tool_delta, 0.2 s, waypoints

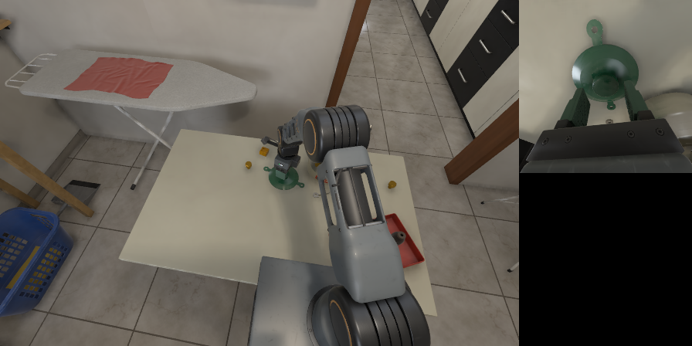R 97 758 533, 0 100 0, 49 0 87, 56. Base. Camera 812, 0 83 56, 100 0 0

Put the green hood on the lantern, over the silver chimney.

R500500507 B500500500
